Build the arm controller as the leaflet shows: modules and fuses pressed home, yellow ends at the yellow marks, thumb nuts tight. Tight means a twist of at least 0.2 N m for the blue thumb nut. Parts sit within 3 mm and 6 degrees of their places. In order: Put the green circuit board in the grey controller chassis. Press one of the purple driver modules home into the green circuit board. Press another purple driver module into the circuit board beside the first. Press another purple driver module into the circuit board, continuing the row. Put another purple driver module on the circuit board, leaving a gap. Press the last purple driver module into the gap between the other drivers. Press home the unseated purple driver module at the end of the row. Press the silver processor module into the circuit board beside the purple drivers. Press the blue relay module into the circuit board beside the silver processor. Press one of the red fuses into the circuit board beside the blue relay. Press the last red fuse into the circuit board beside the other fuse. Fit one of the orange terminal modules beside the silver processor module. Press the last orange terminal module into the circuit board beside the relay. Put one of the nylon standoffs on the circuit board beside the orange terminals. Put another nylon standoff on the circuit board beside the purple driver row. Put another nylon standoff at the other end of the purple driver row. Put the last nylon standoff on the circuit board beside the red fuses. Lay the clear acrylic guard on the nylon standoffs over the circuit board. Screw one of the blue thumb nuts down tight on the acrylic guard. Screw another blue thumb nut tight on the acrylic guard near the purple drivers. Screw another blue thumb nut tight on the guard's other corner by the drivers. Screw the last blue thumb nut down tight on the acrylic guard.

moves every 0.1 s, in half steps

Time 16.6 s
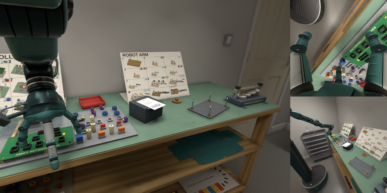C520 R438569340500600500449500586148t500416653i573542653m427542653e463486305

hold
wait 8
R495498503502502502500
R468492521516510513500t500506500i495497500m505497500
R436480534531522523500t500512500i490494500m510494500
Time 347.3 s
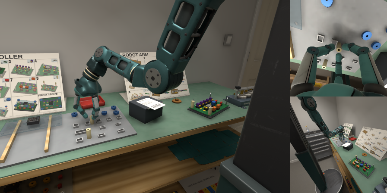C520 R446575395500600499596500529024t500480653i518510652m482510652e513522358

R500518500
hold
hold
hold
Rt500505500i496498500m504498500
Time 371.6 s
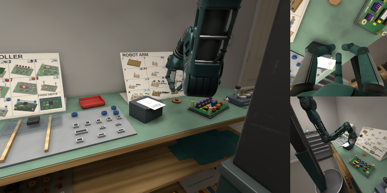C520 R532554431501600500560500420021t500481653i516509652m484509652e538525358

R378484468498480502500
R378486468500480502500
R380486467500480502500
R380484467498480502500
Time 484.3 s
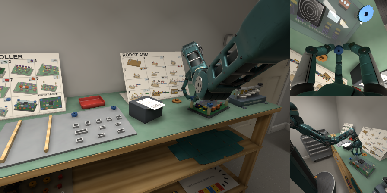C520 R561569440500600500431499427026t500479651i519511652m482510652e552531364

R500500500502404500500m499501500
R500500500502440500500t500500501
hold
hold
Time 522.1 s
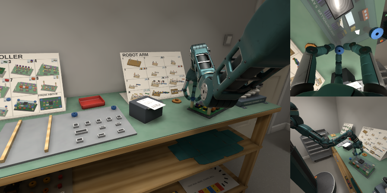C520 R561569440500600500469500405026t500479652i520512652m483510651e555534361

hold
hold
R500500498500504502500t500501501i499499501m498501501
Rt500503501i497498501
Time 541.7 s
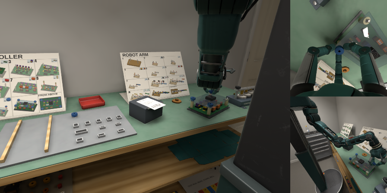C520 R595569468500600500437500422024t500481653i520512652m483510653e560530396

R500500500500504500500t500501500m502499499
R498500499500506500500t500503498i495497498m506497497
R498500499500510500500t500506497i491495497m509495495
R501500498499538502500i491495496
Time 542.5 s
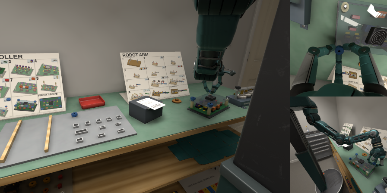C520 R595569468500600500402500479021t500482652i519511652m485508652e558525402

R498500499500584500500t500510495i489493494m512493493
R497498498498584499500t500511495i488492494m512492493
R497498498498578499500m512492493
R497498498500548500500m512492493
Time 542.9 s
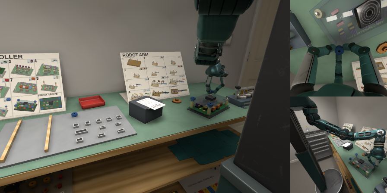C520 R596569468501600500407500536020t500482652i518511652m486508652e559511411

R497498498499518502500m512492493
hold
R496498499
R496498499500498500500
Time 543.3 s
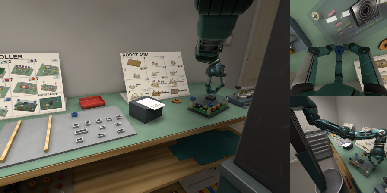C520 R596569468500600500408500540020t500482652i518511652m485508652e560508412

Ri489492494m512492493
Ri489492494m512492493
Rt500508496i491494496m509494495
Rt500503499i497498499m503498499
R496498499499494502500t500499500i501500500m499500500
Rt500499500i501501500
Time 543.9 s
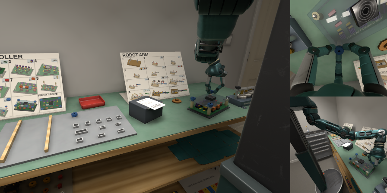C520 R596569468500600500408501538023t500481652i519511652m484509653e559508412

R497500500502488501500t500498500i502501500m499501500
R497500500502460501500
R497500500500432500500m499501499
R500500500500418500500t500500499i499500499
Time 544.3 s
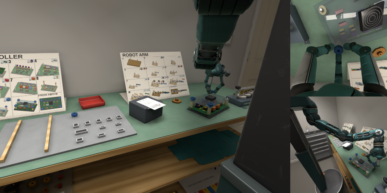C520 R595569468500600500401500511026t500479653i520512652m483510652e558517408

R500500500500416500500i498499500
R500500500500414500500i498499500
R500500500500414500500
R501500498502416501500
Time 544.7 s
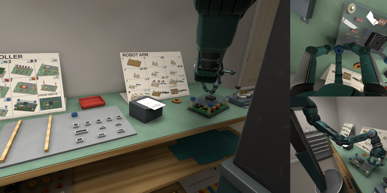C520 R595569468500600499414500449026t500479652i519511652m483510652e558527400

R501500498502422501500
R503500500501450498500i498499499
hold
hold
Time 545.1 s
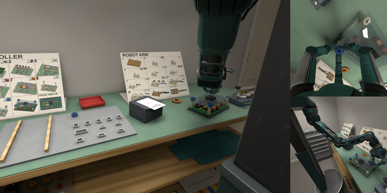C520 R595568468501600500439500421026t500479652i519511652m482510652e560530396

hold
Rt500503501i501501501m503498501
R500500500499504502500
R500500500499506502500t500504501
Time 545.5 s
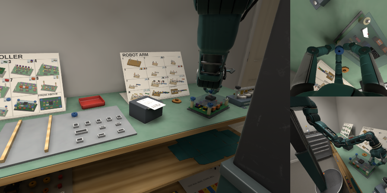C520 R595569468500600500438500422024t500481652i520511652m483510653e560530396

R500500500500506500500t500505500m499501500
Rt500501499i498499499m503498498
R498502499500510500500t500505497i493496497m508495496
R498502499500538500500t500507496i489494495m513493494
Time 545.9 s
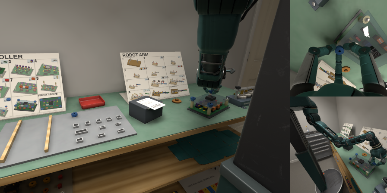C520 R595569468500600500434500425022t500482652i519511652m484509652e560530397

R498500499500568500500m511494495
R498500499500582500500i491495496
R498500499500584500500t500509496i490494495m511494494
R498498499498584499500t500510496i489494495m512493494
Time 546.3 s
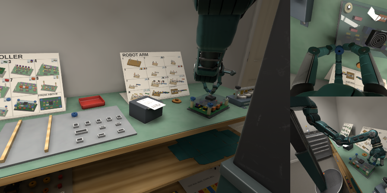C520 R595569468500600501404500472021t500483652i518511652m485509652e558525402

R498498499498584499500t500511495i488493494m514492493
R498498499500582500500
R496498499499578502500
R496498499499548502500
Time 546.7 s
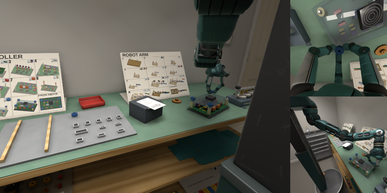C520 R596569468500600501405500532020t500483652i518511652m485508652e559511411

R496498499500518500500
hold
hold
R496498499499496502500t500508497i491495496m510494495
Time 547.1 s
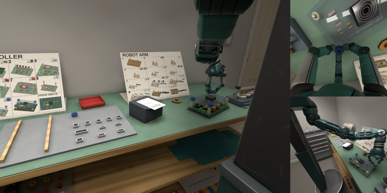C520 R596569468501600501408500540020t500483652i518510652m485509652e559509412

R496498499499494502500t500503499i497498499m504498499
R496500499500494500500t500499500i501500500m499500500
R496500499500488500500i501501500
R497500500499460502500t500498500i502501500m499501500
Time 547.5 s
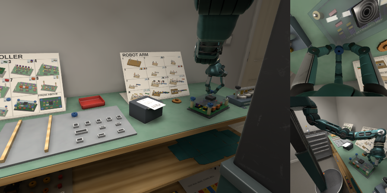C520 R596569468501600500406500535024t500481653i519511652m484509653e559510411

R497500500499432502500t500498499i503501500m498501499
R499500502500418500500i501501500
R500500500500414500500i499500500
R500500500500414500500i498499500
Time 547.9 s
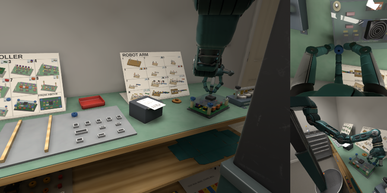C520 R595569468500600499402500479027t500479652i521512652m482510652e558523403

R500500500503416500500t500499500m498501500
R501500498502416501500
R501500498500422500500
R503500500501452498500
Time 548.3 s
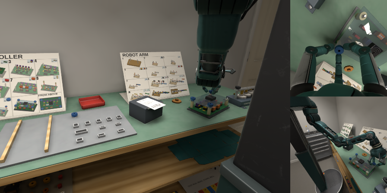C520 R595569468500600500433500426028t500478652i520511652m480511652e560530397

hold
R500500500500498500500
hold
Rt500502500i501500500m502499500
Rt500504500m503498500
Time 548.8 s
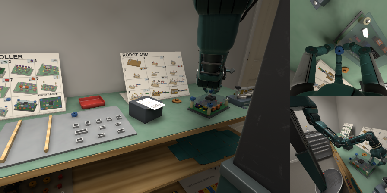C520 R595568468501600500438500421028t500478652i520511652m480511652e560530396

R500500500499504502500
R498500499500506500500t500504500m504498500
R498500499500506500500t500504500m504498500
R500502500500504500500t500499500
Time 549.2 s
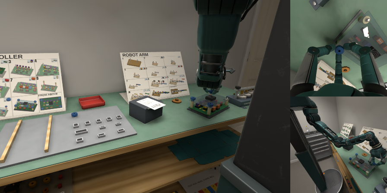C520 R595568468500600500436500423024t500482653i520512652m484509652e560530396

R500502500500510500500t500502499i498499499m502499499
R500500497500538500500t500506497i493496497m507496496
R501500498500566500500t500509497i490494496m509495495
R500500500500580500500t500507497i493496497m507496496
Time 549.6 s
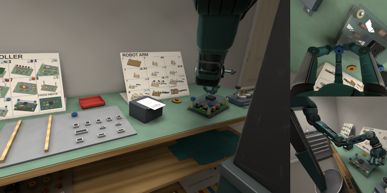C520 R595569468500600500418500443021t500482652i518511651m485509652e559528398

R500498500500584500500t500508497i493496497m508495496
R498498499500584500500t500509496i492495496m509494495
R498498499500584500500t500510496i490494496m511493495
R498500499498584499500t500511495i489493495m512493494
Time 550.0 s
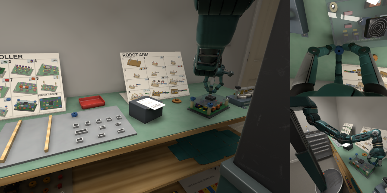C520 R596569468500600501400500503020t500482652i518510651m485509652e558519406

R497498500498578499500
R497498500500548500500i490494495
Ri490494495
hold
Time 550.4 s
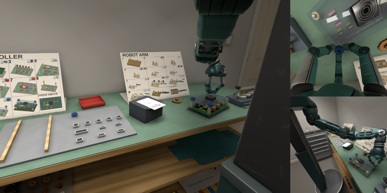C520 R596569468501600500408501539020t500482652i518510651m485508652e559508412

hold
Rt500506498i495497498m506496497
R497498500500496500500t500501500i500500501m501500500
R497498500500494500500t500499500i501500500m499500500
R497500500500488500500t500499500i501501500m499501500
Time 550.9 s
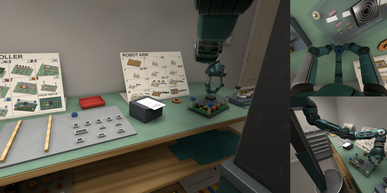C520 R596569468501600500407501537023t500481653i519511652m484509652e559509412

R497500500500462503500t500498499i502501499m498501499
R498500499500432503500
R500500500500418500500i501500500
R500500500501416498500i499499500
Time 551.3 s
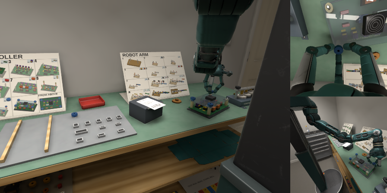C520 R595569468500600500400500495027t500478652i520512651m483510651e558520405

R500500500501416498500i498499500
R501502498500414500500i498499500
R501500498500416500500
R502500501502422501500
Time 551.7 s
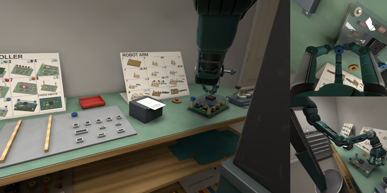C520 R595569468500600500423500436026t500478652i519511652m483510651e559529398

R502500501502450501500i498499499
hold
R500500500i497498499
hold
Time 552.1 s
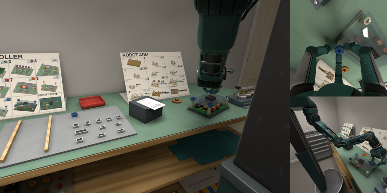C520 R595569468500600500439500421026t500478652i519511652m483510651e560530396

Rt500502500i500500501m501500501
R500500500500502500500t500504500i501501500m502499501
R500500500500504500500t500504500i501501500m503498501
R500502500498504499500t500504500m504498500
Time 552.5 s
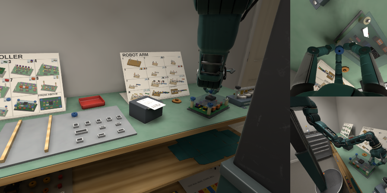C520 R595568468500600500437500422024t500481652i520512652m483510653e560530396

R500502500498504499500t500501500i498499500m502499499
R498500499500506500500t500504498i494496498m506497497
R500500497500512500500
R501500498500538500500t500505497i494496497m506496496
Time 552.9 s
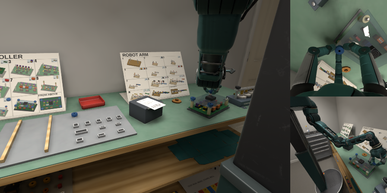C520 R595569468500600500433500426022t500482652i519511652m485509652e560530396

R500500500500566500500t500506497i493496497m507496496
R498500499500580500500t500507497i492495496m509495495
R498498499500582500500
R498498499500584500500t500508496i490494496m510494495
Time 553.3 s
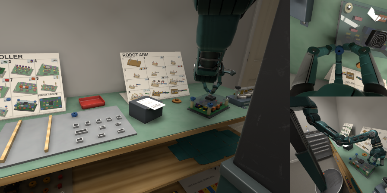C520 R595569468500600501404500471021t500482652i519511652m485509652e558525402

R498498499498584499500t500510496i489493495m511493494
R497498498497584500500m511493494
R496498499499578502500m511492494
R496498499500548500500t500510495i489493495m511492494
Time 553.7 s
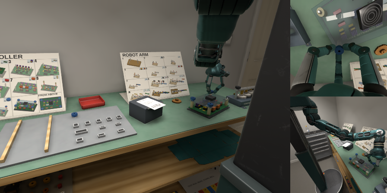C520 R596569468500600500405500532020t500482652i518510652m485508651e559511411

Rm511492494
R496498499500502500500m511492494
Rm511492494
Rm511492494
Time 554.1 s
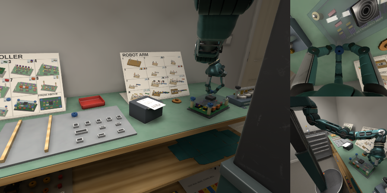C520 R596569468501600500408501540020t500482652i518510652m485508652e559508412

Rt500508497i492495496m508494496
R496498499499496502500t500503499i497498499m503498499
Rt500499500i501500500m499500500
R496500499502494501500t500499500i501501500
R496500499502488501500t500498500i502501500m499501500
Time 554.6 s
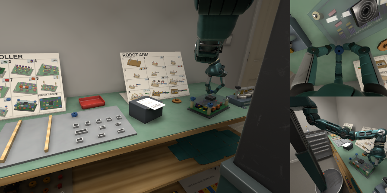C520 R596569468501600500407500537024t500480652i519511652m484509652e559509412

R497500500499460502500
R499500502499432502500t500500499i501500500m499500499
R500500500500418500500i499499500
R500500500501414498500
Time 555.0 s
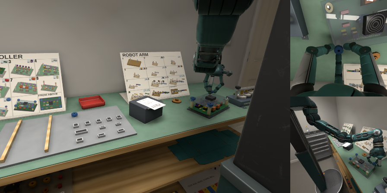C520 R595569468500600499400500495026t500479652i520512652m483510652e558520405

R500500500503414500500
R500500500502416501500
R501500498500416500500
R500500500500422500500
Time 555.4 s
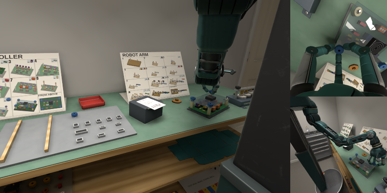C520 R595569468500600500423500436026t500479652i520511652m483510651e559529398

R500500500500452500500i499499499
R502500501500484500500i498499499
hold
R500500500
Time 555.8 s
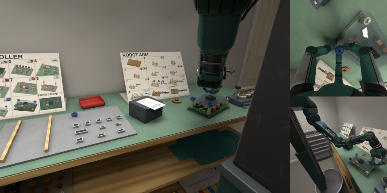C520 R595569468500600500438500421026t500479652i519511652m483510651e560530396

Rt500501501i501500500m500500501
Rt500503501m502499501
R500500500500504500500t500504501i501501501
Rt500505500m504498500
R498500499500504500500t500503500m500500499
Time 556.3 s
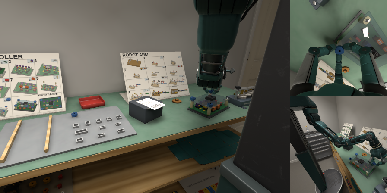C520 R595569469500600500437500422024t500482653i521512653m483510653e560530396

R500500497500506500500t500503498i496498498m505497498
R501502498500510500500t500505497i493496497m507496497
R501502498500538500500
R500500497500568500500t500506497m507496496
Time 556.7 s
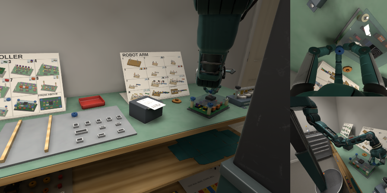C520 R595569468500600500427500432022t500483652i519511652m484509652e559529397

R498500499500580500500t500507497i493496497m509495496
R498500499498582499500t500509496i492495496m510494495
R498498499498584499500i490494496m510494495
R497500498500584500500t500510495i489494495m512493494
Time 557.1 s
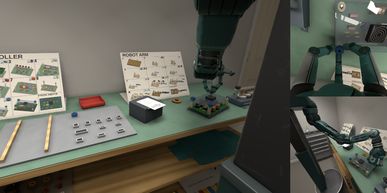C520 R596569468500600500401500487021t500483652i519511652m485509652e558522404

R497500498500584500500t500511495i489493495
R496498499499578502500m512492493
R496498499497548500500
R496498499497518500500
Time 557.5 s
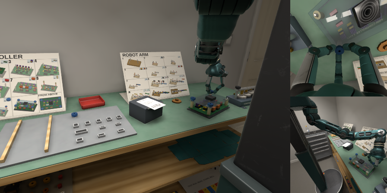C520 R596569468500600500407500538020t500484652i519511652m485509652e559509412

hold
hold
R496498499502496501500t500508496i491495496m509494495
R494498501502494501500t500503499i497498499m503498499
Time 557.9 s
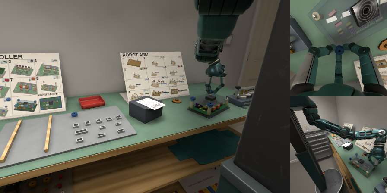C520 R596569468500600500408500539020t500483652i519511652m485509652e560508412

R494500501500494500500t500499500i501500500m499500500
R496500499500488500500t500499500i501501500
R496500499499460502500t500499500i502501500m499501500
R497500500499432502500t500499500i502501500m498501500
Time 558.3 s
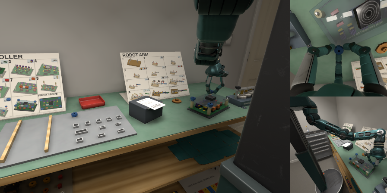C520 R595569468500600500403500525025t500480653i520511652m483510652e559513410

R499500502500418500500t500499499i501500500
R499500502502416501500i499499500
R500500500502414501500i498499500
R500500500500414500500
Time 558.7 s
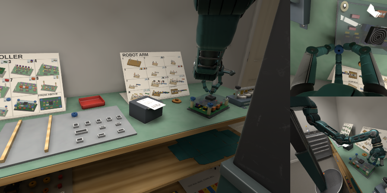C520 R595569468500600500407500464027t500479652i520511652m482511652e558525401

R501500498501416498500
R500500500501422498500
R501500498500452500500i498499499
R500500500502482501500
